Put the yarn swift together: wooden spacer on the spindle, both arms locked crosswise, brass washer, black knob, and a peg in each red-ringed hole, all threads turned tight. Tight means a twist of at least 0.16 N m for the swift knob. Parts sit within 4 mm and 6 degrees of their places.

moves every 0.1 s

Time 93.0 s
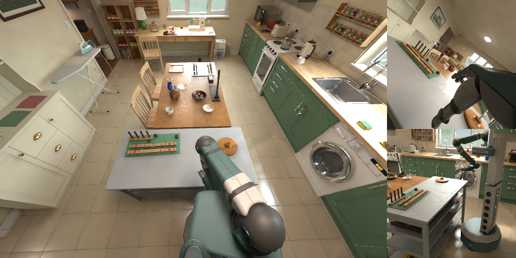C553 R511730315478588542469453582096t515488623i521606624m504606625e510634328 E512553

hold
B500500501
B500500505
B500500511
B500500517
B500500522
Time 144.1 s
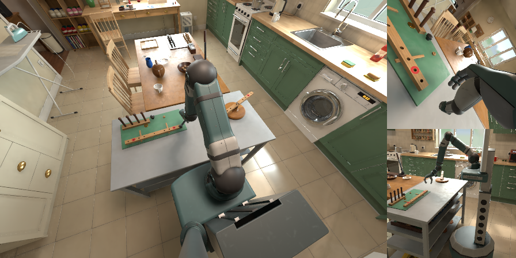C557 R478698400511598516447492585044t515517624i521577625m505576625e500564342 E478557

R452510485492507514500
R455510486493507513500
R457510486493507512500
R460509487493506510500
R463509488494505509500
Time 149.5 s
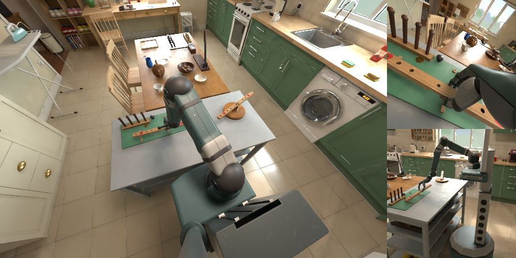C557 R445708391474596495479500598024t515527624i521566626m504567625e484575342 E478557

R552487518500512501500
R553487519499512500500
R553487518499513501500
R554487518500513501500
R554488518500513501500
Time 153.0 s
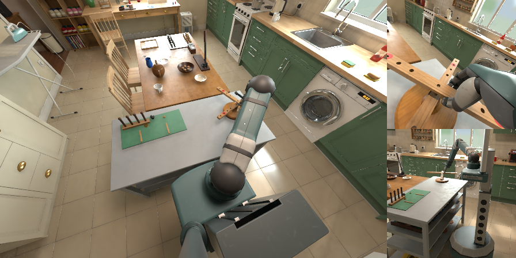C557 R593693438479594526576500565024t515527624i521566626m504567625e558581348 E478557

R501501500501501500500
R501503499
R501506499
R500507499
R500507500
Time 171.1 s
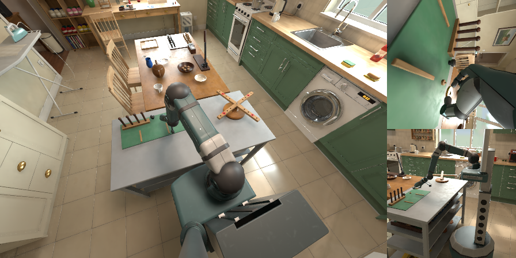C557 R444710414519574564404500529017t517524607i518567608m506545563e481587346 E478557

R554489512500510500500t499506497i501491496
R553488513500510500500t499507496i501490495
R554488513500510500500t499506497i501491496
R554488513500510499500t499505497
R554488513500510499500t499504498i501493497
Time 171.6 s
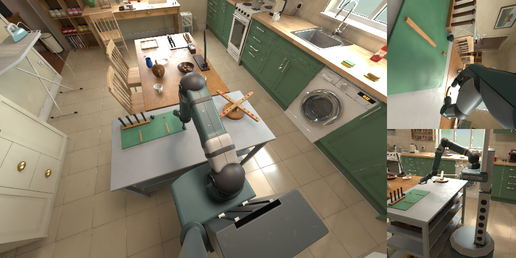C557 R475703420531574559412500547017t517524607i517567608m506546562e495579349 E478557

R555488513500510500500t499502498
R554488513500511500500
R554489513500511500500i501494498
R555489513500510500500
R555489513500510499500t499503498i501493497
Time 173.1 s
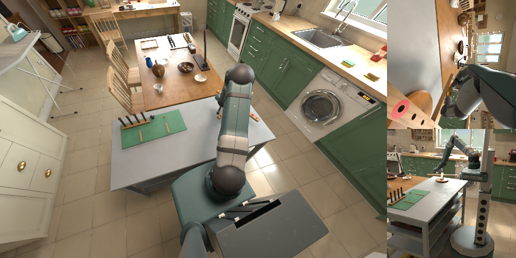C557 R558688438557575534448500586017t516524607i517567608m506546562e536572350 E478557

R547496511500508500500t500505497i502491496
R543498510500507500500t500506497
R539500509500506499500t500505497
R535502508501505499500t500503498i501493497
R531504507500505500500t500502498
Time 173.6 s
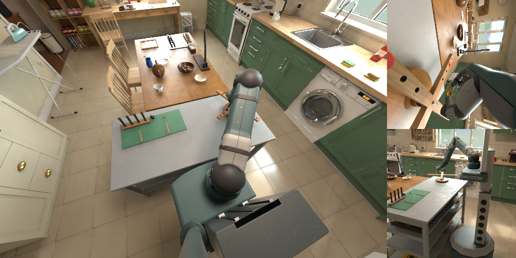C557 R579688443561574528458500591017t516524607i518567608m506546562e545577350 E478557

R526506506500504500500i500494497
R522508504500503500500
R516509503
R511510502500501500500
R506509502
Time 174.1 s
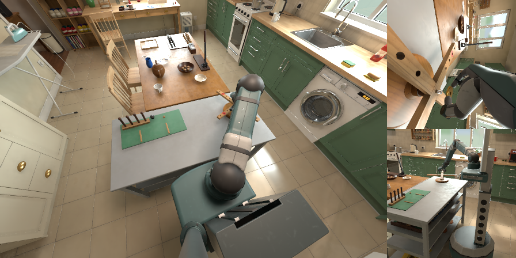C557 R588692445562575525462500593017t517524607i517567608m506546562e550583352 E478557

R502507501501500500500
R501503500
R500501499500500500500
R500500500
hold
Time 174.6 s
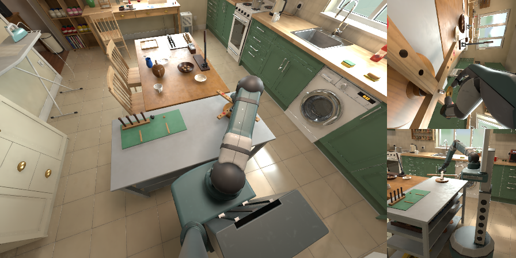C557 R588694445562574525463500593017t517524607i517567608m506546562e550585352 E478557

hold
hold
R500502500
R499504500
R499504500
R500504500
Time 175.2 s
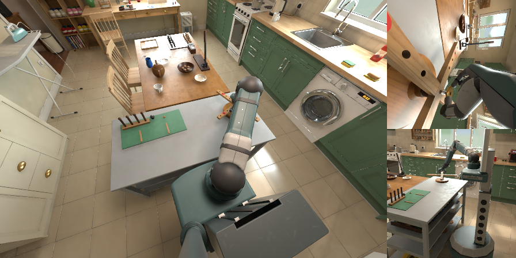C557 R588695445562574525463500593017t517524607i517567608m506546562e550586353 E478557

R500504500
R500504500
R500503500
R500504499
Rt499504498i501492497
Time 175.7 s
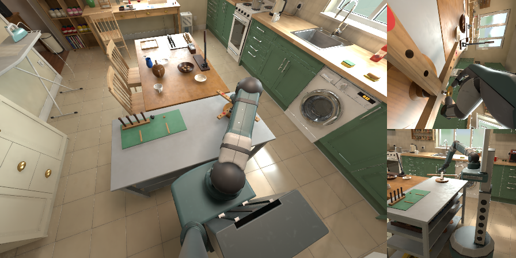C557 R588697445562574525463500593017t516524607i517567608m506546562e551587353 E478557

Ri502491496
Rt500506498i502490496
Rt501507497i502489495
Rt501508497i502488495
Rt501509496i502488494
R500502500
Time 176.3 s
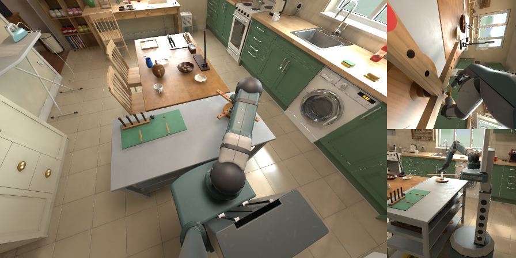C557 R588697445562574525463500593017t515524607i517567608m506546562e551587353 E478557

R500505499
R500509499
R500512499
R500513500t502506498i502490496
R500506501t500498501i499505502m500499502
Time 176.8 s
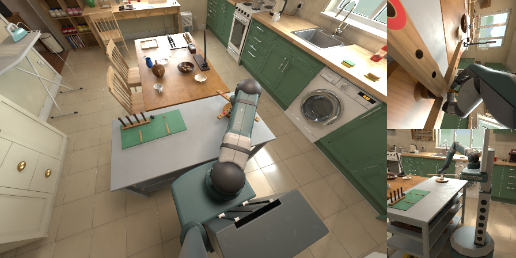C557 R588701445562574525463500593005t516531604i519557603m506545562e551590354 E478557

Rt499492503i498512505
R500500499t499491502i498513503
Rt499491501i499510501m500500501
Rt499495500
Rt500498500
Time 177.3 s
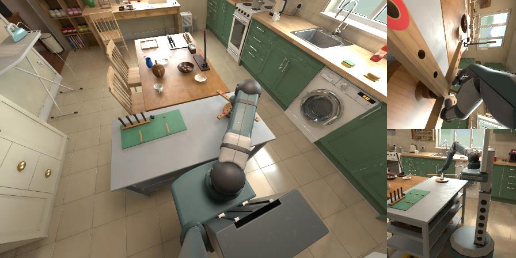C557 R588701445562574525463500593024t514520607i517573607m506545564e551590354 E478557

Rm500500501
Rt500496500i499504500m500500503
R498498500t500496500m500501505
R497494499t501497500m500499509
R494489498500499500500m500500507
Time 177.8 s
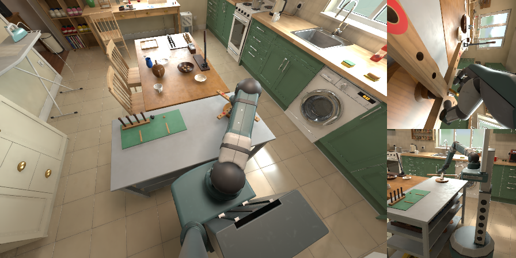C557 R587699444562575525462500593029t515516607i516577607m506544571e550589354 E478557

R492486497t501500500m500499505
R493487497500499500500
R495490498
hold
hold
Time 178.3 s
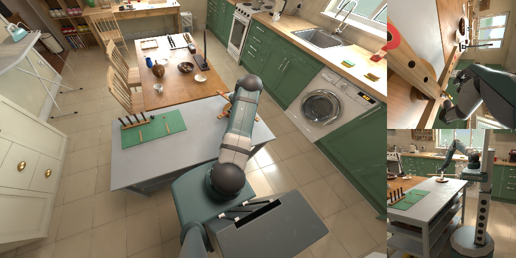C557 R585694443561575526461500592029t516516607i516577607m506544574e549583352 E478557

R500500500
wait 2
Rt501499504i499503506
Rt503491512i498512514
Rt500482516i499521516
Rt497476512i501523509
Rt499482505i502513502
Rt500489500i501505499
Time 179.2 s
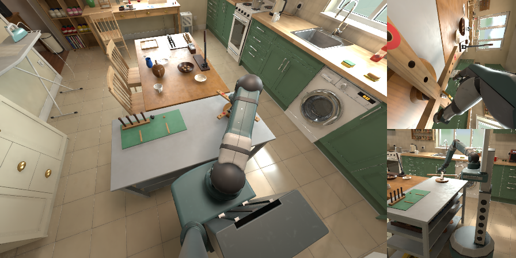C557 R585694443561575526461500592067t515492624i515604624m506544574e549583352 E478557

Rt500496499
hold
Ri500501500
hold
hold
hold
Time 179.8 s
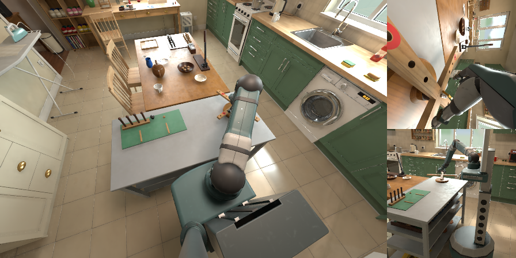C557 R585694443561575526461500592072t515488623i515606624m506544574e549583352 E478557

R500498499501502503500t500510501i500494502
R501496499501505507500t500516501i500488502
R501495499501508510500t500515501
R502495499501510513500t500512500i500488500
R502495499501512514500t500513500i500490500
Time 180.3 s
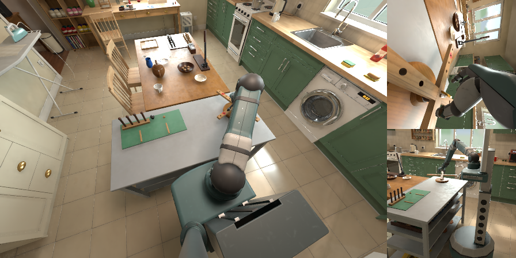C557 R585693443554582521472494596048t516505625i515592626m506544574e549582351 E478557

R502495500502512514500t500507500i500490500
R502495500502513514500t500506500i500490500
R502495500502513514500t500501500i500500499
R502496500502513514500t500509499i500495499m500500498
R503496500502513514500t500501500i500497500m500499500
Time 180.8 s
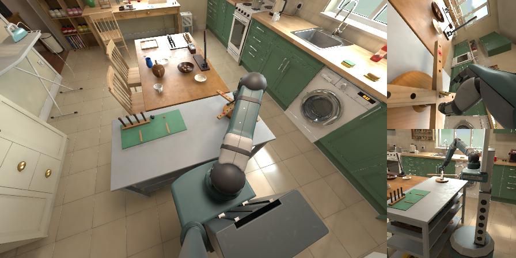C557 R585691442535593514497486599033t515515624i515582625m506544574e551580350 E478557

R503496500501513514500t500507499i500488499m500500498
R503496500501513513500t500498500i500499500m500500501
R503497500502513513500
R503497500502513513500
R504497500502513512500
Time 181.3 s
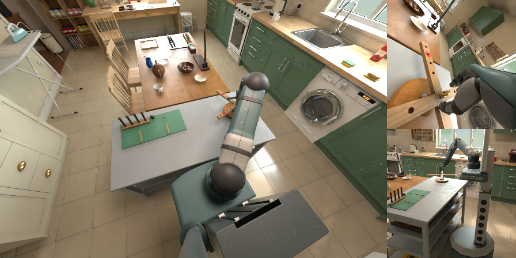C557 R586689442514598511525486596029t515516624i515578625m506544574e552579349 E478557

R504497501502513512500
R503497501501512511500
R503498501501511510500
R503499500501511509500
R504499500501510509500
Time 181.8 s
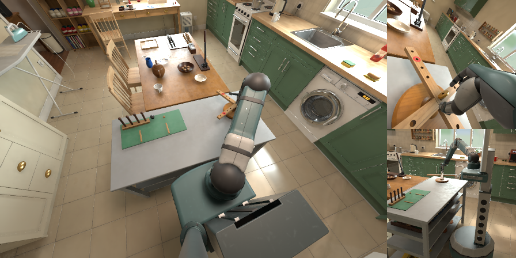C557 R587688443497599512547491588030t515516624i515578625m506544574e553580349 E478557

R504499501501509508500
R503499501501509507500
R503500501501508506500
R503499501501507506500
R502500500501506505500
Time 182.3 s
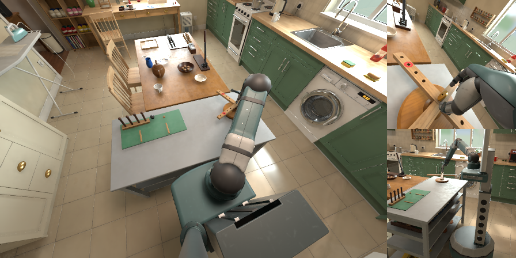C557 R588688443487598515560495580030t515516624i515578625m506544574e554580349 E478557

R502500500501505504500
R502500501501504504500
R502500501500504503500
R501500500500503502500
R501500500500503502500
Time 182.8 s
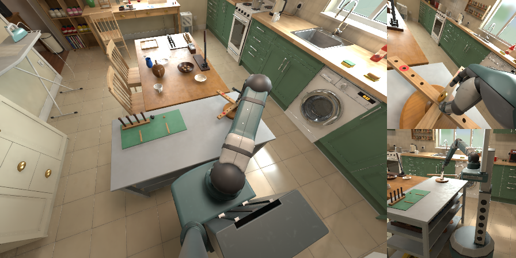C557 R589688444481597518567499574030t515516624i515578625m506544574e555581349 E478557

hold
R501500500500501501500
hold
R500500500
hold
hold
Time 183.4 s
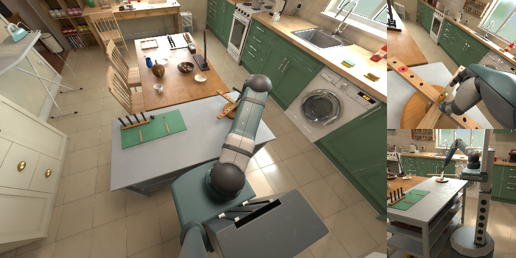C557 R589688444480596518569500573030t515516624i515578625m506544574e555581349 E478557

R500504502501500500500t500503500i500497500
R499508503t500507500i500493500m500500497
R498511503t500502500i500498500m499500500
R498512502t500499500i500501500m500500501
R498510501
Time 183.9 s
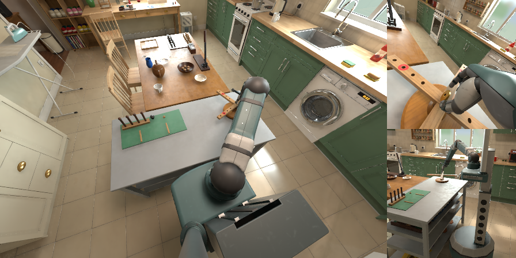C557 R588693445480596519569500573026t515519624i515575625m506543574e555585350 E478557

R499508501
R499506501
R499504501
hold
R500501500
Rt500506500i500495500
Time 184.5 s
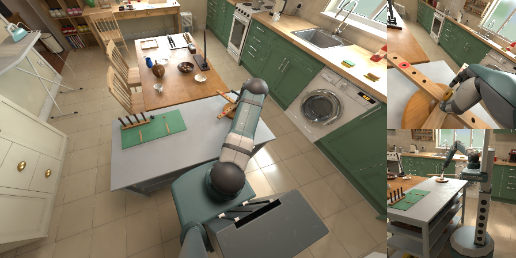C557 R588695445480596519568500573027t515518624i515576625m506544574e555587351 E478557

Rt500501500i500499500
Rt500505500i500495500m500500499
Rt500504500i500496500m499500500
Rm499500500
Rt500503500i500496500m500500501
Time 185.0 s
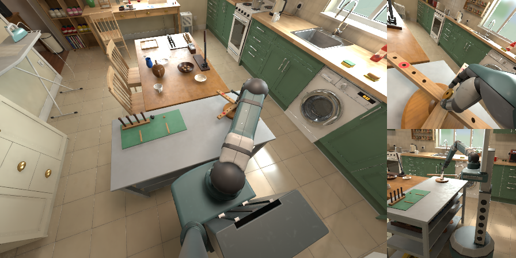C557 R588695445480596519568500573019t515523624i516570625m506543574e555587351 E478557

Rt500504500i500496500
Rt500499500i499500500
Rt500503499i500497499m500500499
Rt500507498i501493498m500500497
Rt500510498i501490498
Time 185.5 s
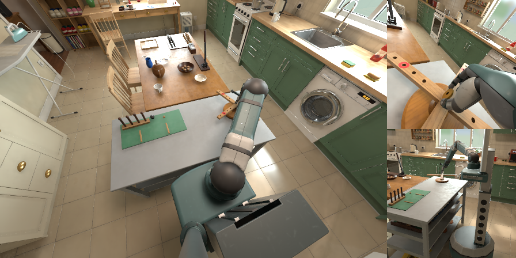C557 R588695445480596519568500573017t515524624i515569625m506543573e555587351 E478557

Rm500500497
Rt501510498m500500497
Rm500500497
Rm500500497
Rm500500497
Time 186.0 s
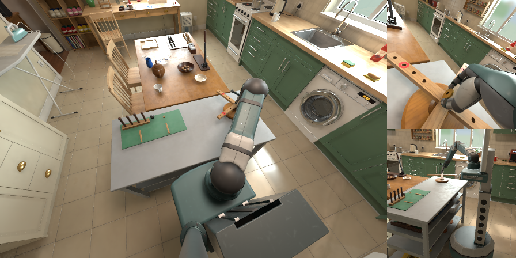C557 R588695445480596519568500573016t515525624i515568625m506544569e555587351 E478557

hold
Rm500500497
hold
R500499500
R499497501m500501498
R499496501
R499496501
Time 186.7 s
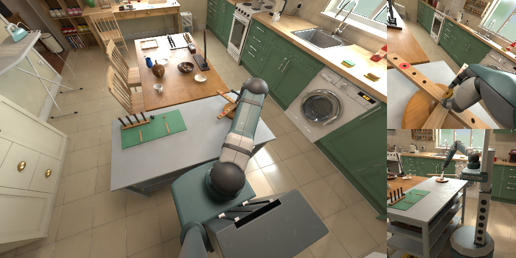C557 R588694446480596519568500573016t515525624i515568625m506544564e555587351 E478557

R499497500
R500498500
R500499500500500500500
hold
hold
R497499501504506504500
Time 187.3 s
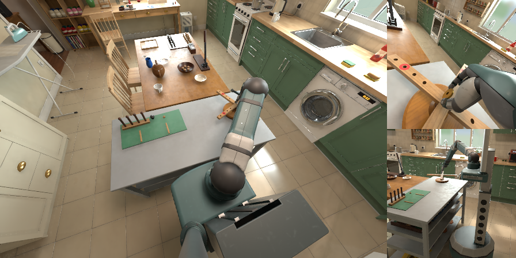C557 R588694446480596519568500573016t515525624i515568625m506545563e555586351 E478557

R494499501508512508500
R493500504511513510500
R492501507511512509500
R491503508512511509500
R491503509512510509500
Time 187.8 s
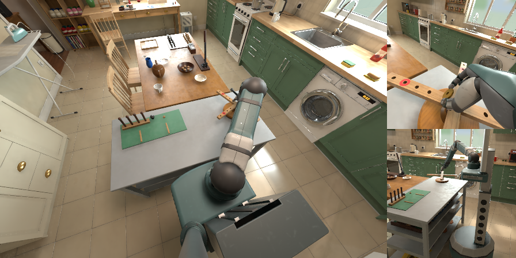C557 R584693449472588538581500559016t515525624i515568625m506545563e554586352 E478557

R491504508513509508500
R492505507513508508500
R494507504512507507500t500509498
R497506503511506506500
R499506500508504504500
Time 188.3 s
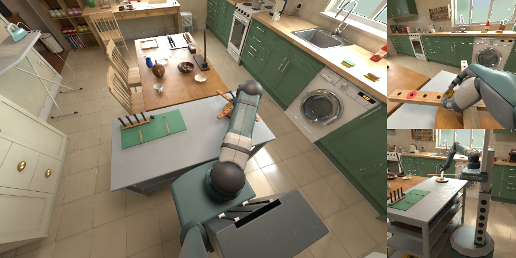C557 R580696453469572563590500545016t515525624i515568625m506545563e552591354 E478557

R500505499505503502500
R501505498
R502505497
R503504497
R503504497
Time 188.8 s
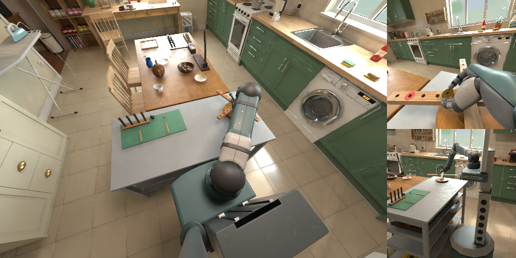C557 R581698452469568566591500542016t515525624i515568625m506545563e553594354 E478557

R502503498
hold
hold
hold
R500497499
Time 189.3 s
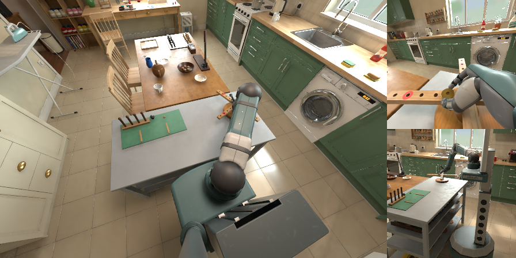C557 R581699452470568566591500542016t515525624i515568625m506545563e553594354 E478557

R501494499
R503489497500501501500
R504487495
R507487491500502500500
R510490487500502500500
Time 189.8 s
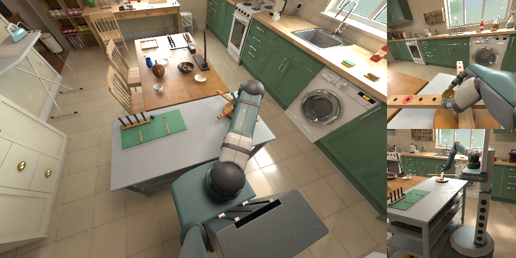C557 R583694450470568567591500540016t515525624i515568625m506545563e554589353 E478557

R511493486500502500500
R511496487500502500500
R509498489500502500500
R506500492
hold
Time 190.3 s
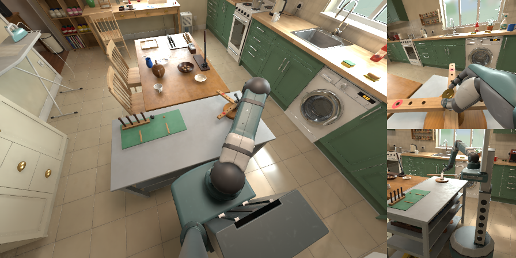C557 R588692444473568568593500537016t515525624i515568625m506545563e556585350 E478557

R501501499
R501500500500500500500
hold
hold
hold
R500501499504502501500
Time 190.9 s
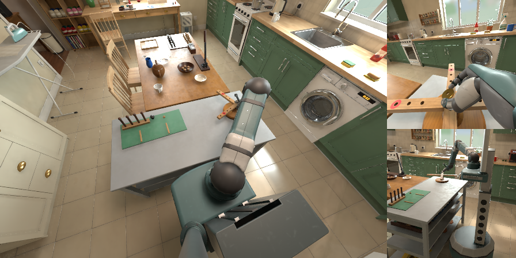C557 R588692443473568569593500537016t515525624i515568625m506545563e556585350 E478557

R500502498509503502500
R499503497512504502500
R500503497513504502500
R500503498514504502500
R500503498514503502500
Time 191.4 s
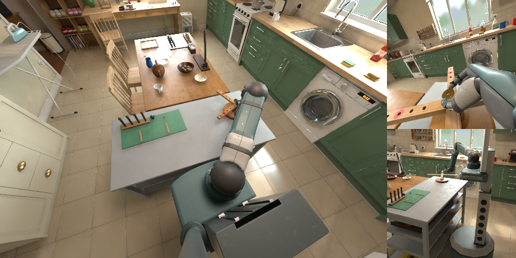C557 R588693443476550583595496530016t515525624i515568625m506545563e557591352 E478557

R500504499512503502500
R500503499509502502500
R500501499506501501500
R500501499
R500500500501500501500
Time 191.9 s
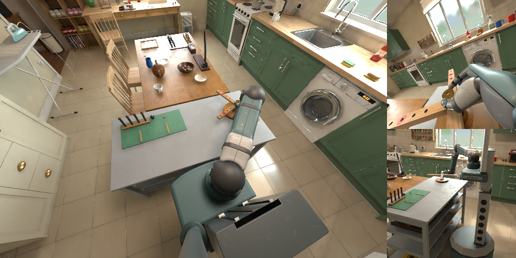C557 R589693442477539589596495527016t515525624i515568625m506545563e558597353 E478557

R500500500
R500500500500500500500
hold
hold
R500502500
R499503500
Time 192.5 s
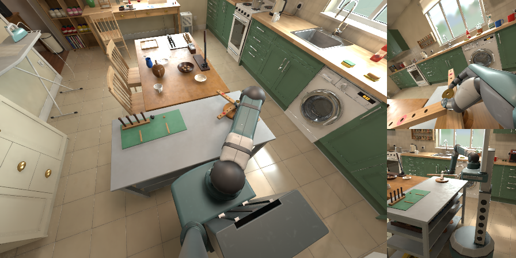C557 R589694442477539589596495527016t515525624i515568625m506545563e558598353 E478557

R499504500
R500504500
R500504500
R500503500
R500502500
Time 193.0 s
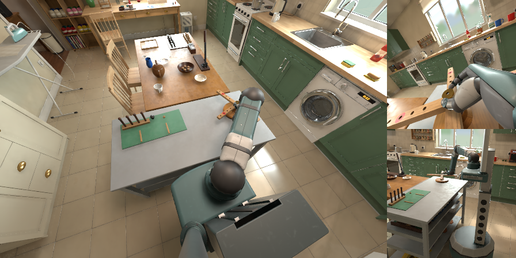C557 R588696442477539589596495527016t515525624i515568625m506545563e558599353 E478557

R500502500
hold
hold
hold
R500502499
R500504499
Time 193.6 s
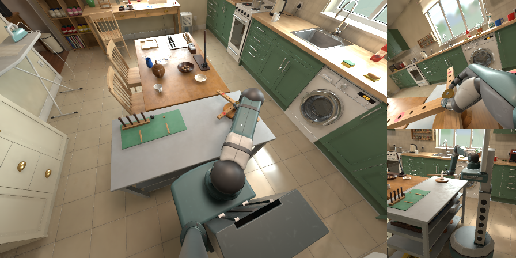C557 R588697442477539589596495527016t515525624i515568625m506545563e558600354 E478557

R501504500
R500503500t501507499i501493499
Rt500502500i500498500
R500500500t500499500i500501500
Rt500497500i500503500
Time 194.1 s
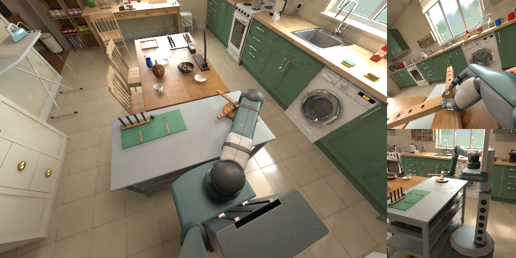C557 R588698442477539589596495527018t515524624i515570626m506545563e558601354 E478557

Rt500497500
hold
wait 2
Rt500495500i500505500m500500501
R500497498t500493500i500507500m500499505
R501493496m500500506
